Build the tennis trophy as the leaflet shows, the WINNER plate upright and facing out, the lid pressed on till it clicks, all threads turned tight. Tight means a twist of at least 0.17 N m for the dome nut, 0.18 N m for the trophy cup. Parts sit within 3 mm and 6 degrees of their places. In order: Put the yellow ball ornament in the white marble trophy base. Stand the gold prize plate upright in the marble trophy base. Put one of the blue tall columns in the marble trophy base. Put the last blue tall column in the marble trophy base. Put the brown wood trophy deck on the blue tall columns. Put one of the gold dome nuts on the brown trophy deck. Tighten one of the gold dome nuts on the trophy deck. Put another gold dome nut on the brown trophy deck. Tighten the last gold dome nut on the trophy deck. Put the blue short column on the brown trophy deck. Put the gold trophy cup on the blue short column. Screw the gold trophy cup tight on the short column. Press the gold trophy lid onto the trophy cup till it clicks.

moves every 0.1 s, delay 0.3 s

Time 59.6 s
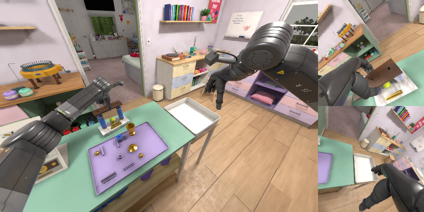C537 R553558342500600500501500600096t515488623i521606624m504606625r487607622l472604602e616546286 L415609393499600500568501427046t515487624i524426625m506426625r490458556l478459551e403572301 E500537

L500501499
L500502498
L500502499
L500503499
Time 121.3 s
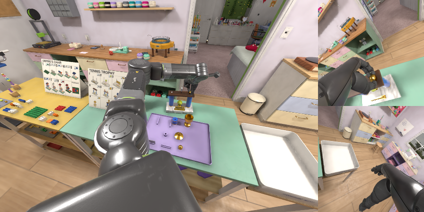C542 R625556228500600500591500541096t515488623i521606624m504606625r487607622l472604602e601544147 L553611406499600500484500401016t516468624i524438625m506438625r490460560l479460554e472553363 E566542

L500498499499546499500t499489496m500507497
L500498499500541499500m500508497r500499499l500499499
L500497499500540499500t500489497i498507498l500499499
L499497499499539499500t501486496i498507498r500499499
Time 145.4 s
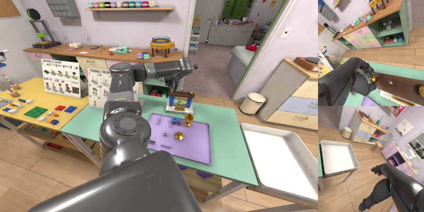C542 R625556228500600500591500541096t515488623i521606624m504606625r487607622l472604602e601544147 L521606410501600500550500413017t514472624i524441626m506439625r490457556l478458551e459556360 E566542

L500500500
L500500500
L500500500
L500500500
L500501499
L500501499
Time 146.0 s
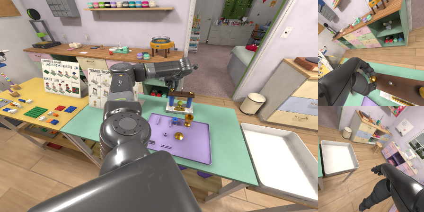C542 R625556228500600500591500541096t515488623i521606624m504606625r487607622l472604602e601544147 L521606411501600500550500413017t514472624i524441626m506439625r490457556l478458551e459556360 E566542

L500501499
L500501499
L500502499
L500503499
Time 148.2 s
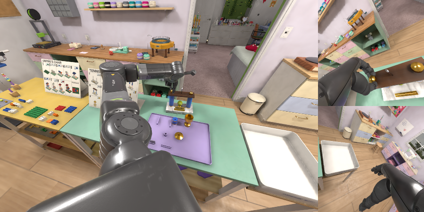C542 R625556228500600500591500541096t515488623i521606624m504606625r487607622l472604602e601544147 L522610411499600500490500400017t516472624i524441626m506439625r490457556l478458551e447551356 E566542

L501499498500543499500
L500499498500541499500
L500499499500540499500
L500499499500540500500
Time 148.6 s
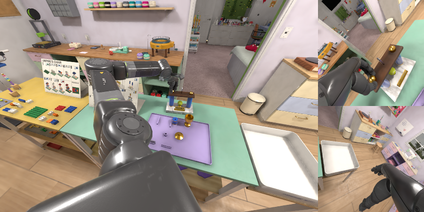C542 R625556228500600500591500541096t515488623i521606624m504606625r487607622l472604602e601544147 L522610410499600500431499428016t516471624i524441626m506439625r490457556l478458551e440548352 E566542

L500499499500542500500t499490497
L501499498500545500500
L501499498500549500500
L500499499500554500500
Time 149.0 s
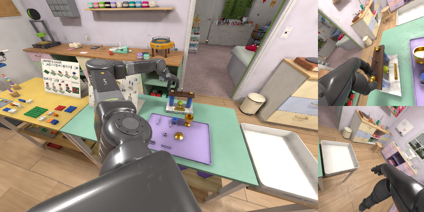C542 R625556228500600500591500541096t515488623i521606624m504606625r487607622l472604602e601544147 L522610410499600500404499473017t517471624i524441626m506439625r490457556l478458551e443550354 E566542

L500498499500558500500
L500499499500558500500e570513517
L500499499500555501500
L501498499500537501500
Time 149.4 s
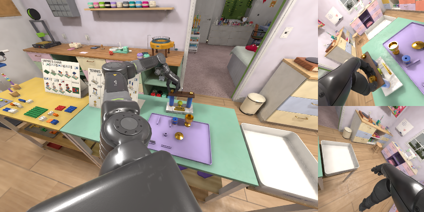C542 R625556228500600500591500541096t515488623i521606624m504606625r487607622l472604602e601544147 L522610410500600501409500542017t517472624i524441626m506439625r490457556l478458551e458556360 E566542

L501498498t497490498
L501498498500504501500
hold
hold
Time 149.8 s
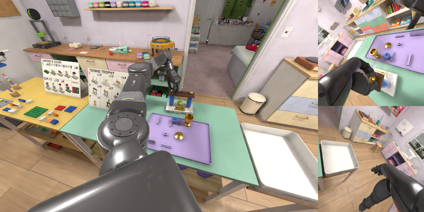C542 R625556228500600500591500541096t515488623i521606624m504606625r487607622l472604602e601544147 L521610410501600500442501581017t517472624i524441626m506439625r490457556l478458551e478557363 E566542

L501498499500497501500t499494499i499503499m500502499
L501498500500493501500t500499500i500501500m500501500
L500499500500486501500t500501500i500499500m500499500
L500499500500477501500t500502500i500498500m500499500
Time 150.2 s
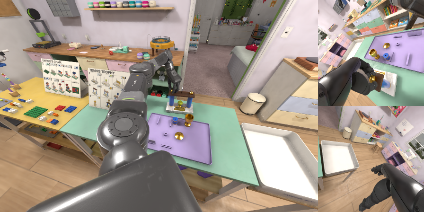C542 R625556228500600500591500541096t515488623i521606624m504606625r487607622l472604602e601544147 L521610410501600500441500581017t516472624i524441626m506439625r490457556l478458551e479557363 E566542

L499499500500462500500t500502500i500498500m500498500
L499499500500448500500t500502500i500497500m500497500
L498498498500442500500t500504500i500492499m500494500r500501502l500501501
L498498497500442500500t499502500i499492499r500502506l501502505
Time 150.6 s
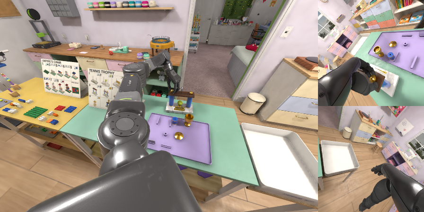C542 R625556228500600500591500541096t515488623i521606624m504606625r487607622l472604602e601544147 L521610410500600500420500560022t516474625i524438626m506437626r490457556l478458551e466557362 E566542

L499498497500448499500t499500500i499495500r500501504l500502503
L501498497501454499500t499498500i500499500r500503504l501502505
L502499498501459500500i500502500r500502504l500500503
L502499498501460500500
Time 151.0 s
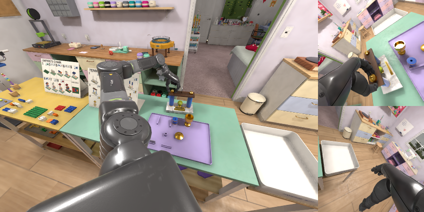C542 R625556228500600500591500541096t515488623i521606624m504606625r487607622l472604602e601544147 L521610410499600500401499488031t516476625i524430625m506432626r490459561l478460555e445551355 E566542

L501499499500461500500l500500502e493496496
L501498499500461499500r500500502
L501498499500459499500r500499502
L501499499500456500500l501500501
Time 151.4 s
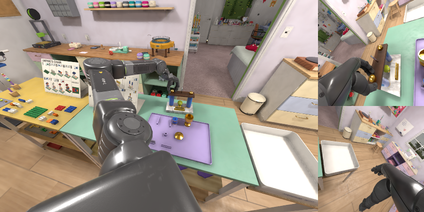C542 R625556228500600500591500541096t515488623i521606624m504606625r487607622l472604602e601544147 L521610410499600500421499439028t515475625i524432625m506432626r490461564l478460558e439547352 E566542

L502499500501453500500
L502499500501447501500
L502499500500442500500
L501499500500438500500l500501500
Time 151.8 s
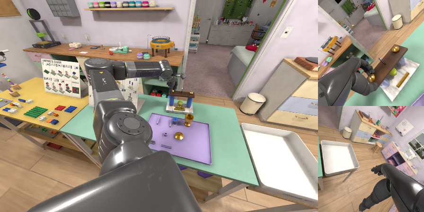C542 R625556228500600500591500541096t515488623i521606624m504606625r487607622l472604602e601544147 L522610410500600500467500406028t515475625i524432625m506432626r490460566l479460559e442549354 E566542

L500499500500437501500e553520517
L501499499500438501500
L501498499499439501500
L500499498499447501500
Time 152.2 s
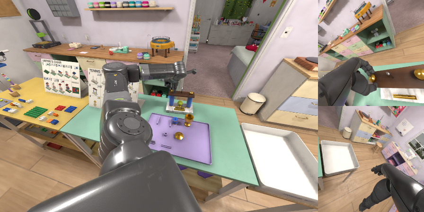C542 R625556228500600500591500541096t515488623i521606624m504606625r487607622l472604602e601544147 L522610410501600500544500410028t515475625i524432625m506431626r490460566l479461559e458556360 E566542

L500500498498457501500e538497503
L500500498499464501500e532483502
L499498499500463501500e532475501
L499498498500454501500e540475498
